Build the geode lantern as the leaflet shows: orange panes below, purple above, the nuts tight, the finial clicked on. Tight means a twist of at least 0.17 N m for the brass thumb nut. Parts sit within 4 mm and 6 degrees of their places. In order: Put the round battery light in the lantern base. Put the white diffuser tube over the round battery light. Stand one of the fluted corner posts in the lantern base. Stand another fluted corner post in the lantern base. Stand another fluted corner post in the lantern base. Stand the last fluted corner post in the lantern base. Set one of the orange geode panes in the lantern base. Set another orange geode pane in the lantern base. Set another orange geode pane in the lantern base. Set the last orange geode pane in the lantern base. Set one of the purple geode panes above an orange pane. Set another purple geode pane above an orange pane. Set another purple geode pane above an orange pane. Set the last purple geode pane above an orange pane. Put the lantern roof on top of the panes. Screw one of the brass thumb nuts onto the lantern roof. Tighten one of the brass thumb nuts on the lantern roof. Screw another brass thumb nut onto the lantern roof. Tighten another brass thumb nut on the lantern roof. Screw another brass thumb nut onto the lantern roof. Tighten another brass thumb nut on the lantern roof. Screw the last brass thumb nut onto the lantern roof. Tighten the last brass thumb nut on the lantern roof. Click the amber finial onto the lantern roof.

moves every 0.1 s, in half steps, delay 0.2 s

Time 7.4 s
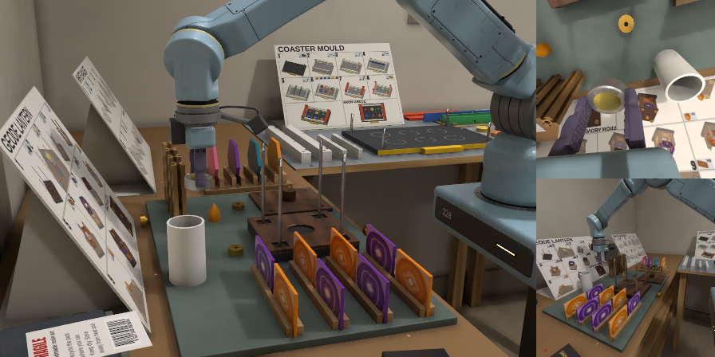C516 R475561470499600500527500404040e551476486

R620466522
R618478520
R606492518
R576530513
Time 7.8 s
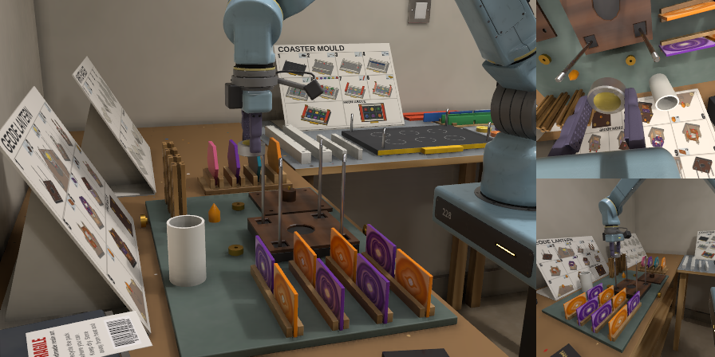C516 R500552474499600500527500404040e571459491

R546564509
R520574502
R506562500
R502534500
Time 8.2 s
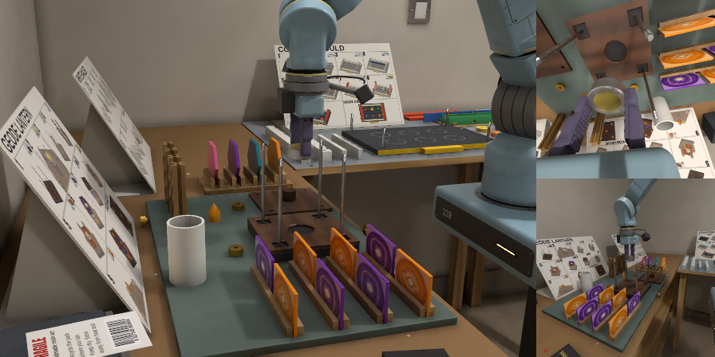C516 R514561477500600500527500404040e573457492

R500510500
hold
hold
R498524500e486512488
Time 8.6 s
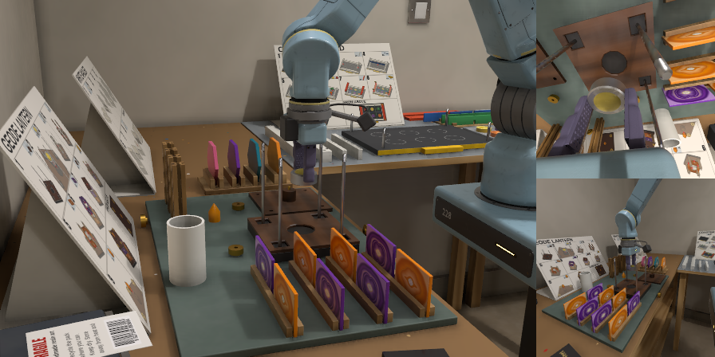C516 R515567477499600500527500404040e571459491

R498550502e470522482
R496566502
R498570502
R498564502
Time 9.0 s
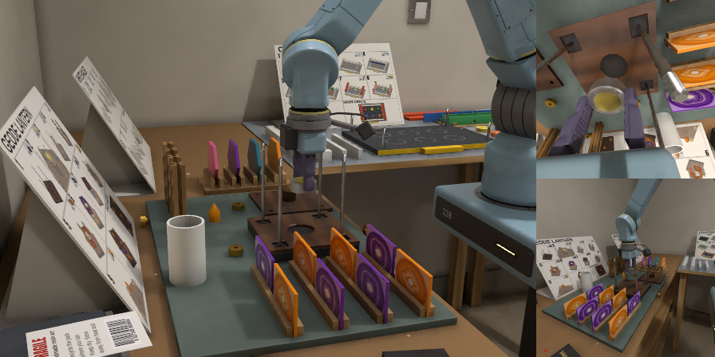C516 R514575477500600500527500404040e565463488

R498552500
R500534500
R500520500
R500508500
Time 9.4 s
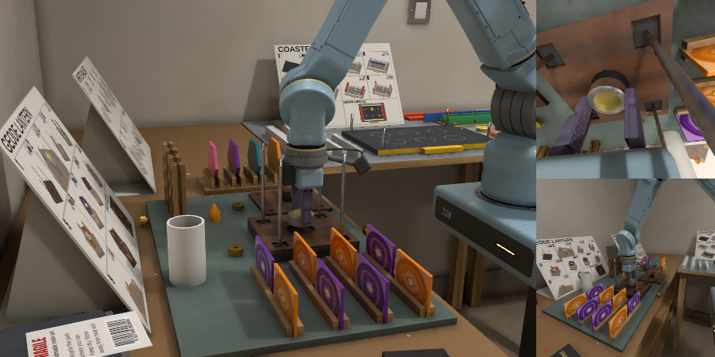C516 R514587477500600500527500404040e558469486

R500502500
hold
hold
R500500500500500500527
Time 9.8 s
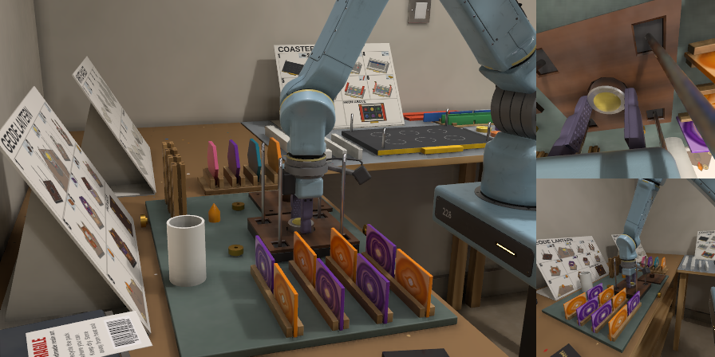C516 R514589477500600500527500404040e557470485

hold
hold
hold
hold
hold
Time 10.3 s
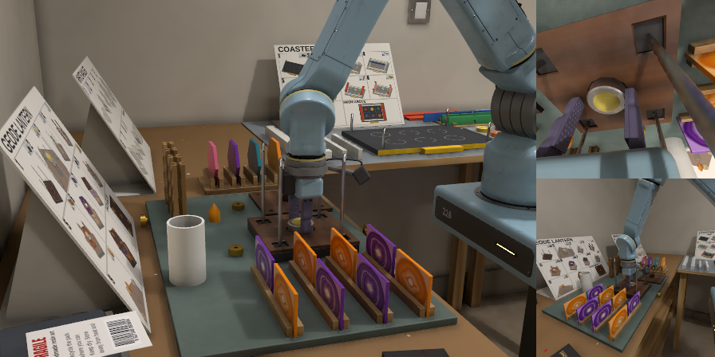C516 R514589477499600500527500404066e557470485

hold
hold
R500474498
R500444498
R500414498
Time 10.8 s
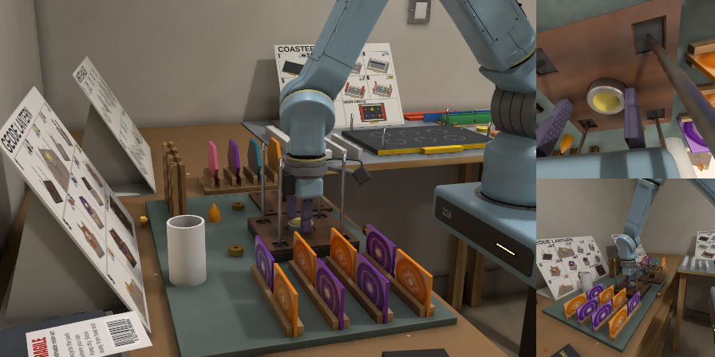C516 R513587477500600500527500404067e558469486

R500394498
R500386498
R498384498
R490396492
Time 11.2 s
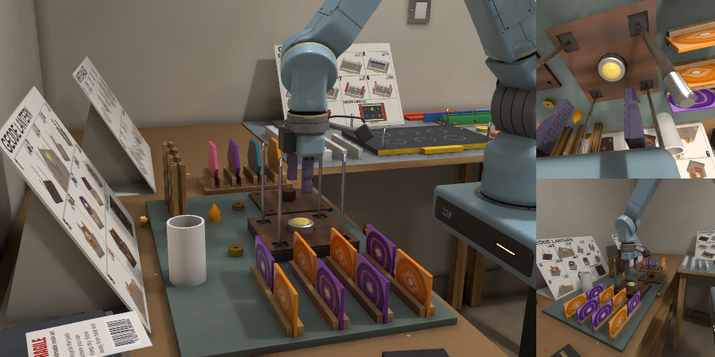C516 R514565477499600500527500404067e571458490

R480418484
R459460463
R437502445
R419534431
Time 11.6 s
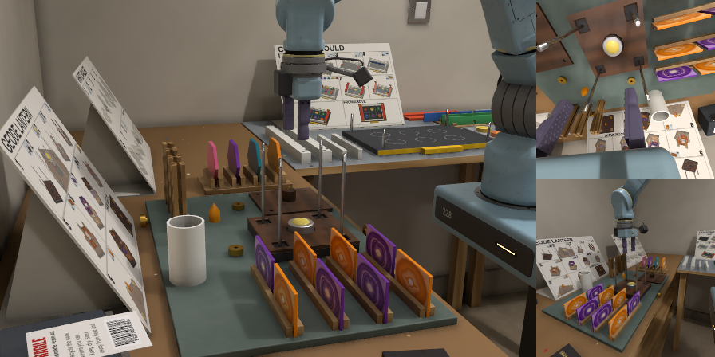C516 R509548473499600500527500404067e577455492

R413548427
R411554423
R411554423
R413552425
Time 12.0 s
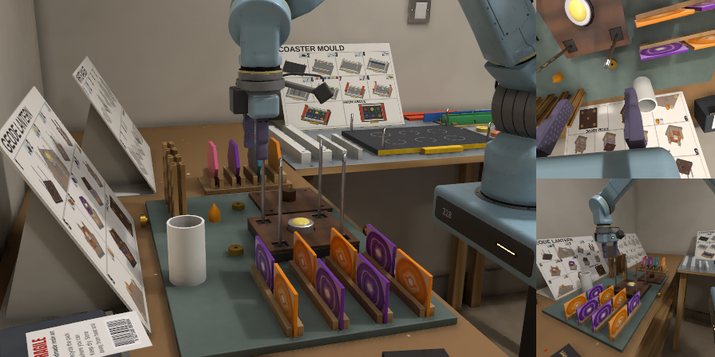C516 R491556457500600500527500404067e560470480

R417550431
R433540443
R451530459
R474516480
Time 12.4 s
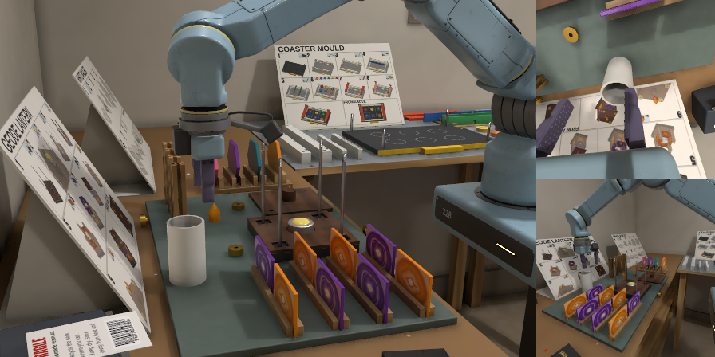C516 R474566442500600500527500404067e546491471

R492506494
hold
hold
hold
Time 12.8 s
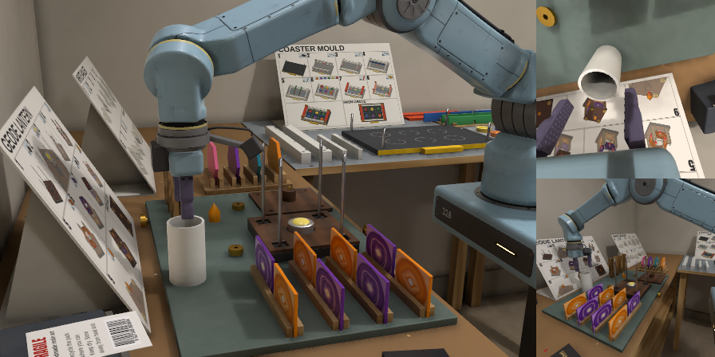C516 R471568439500600500527500404067e543495470

hold
R500522504
R500544510
R500550510
R500540508
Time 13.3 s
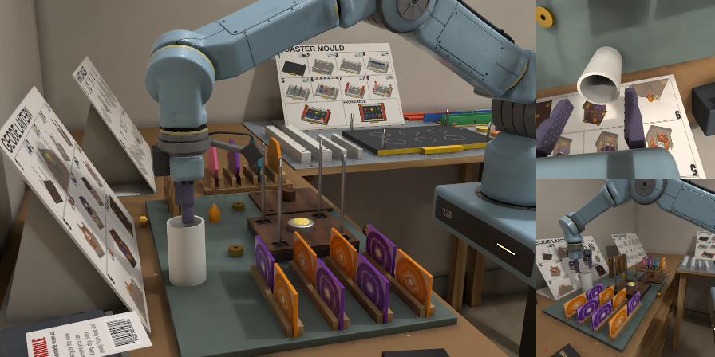C516 R471573440500600500527500404067e542497470

R498524506
R498508502
hold
hold
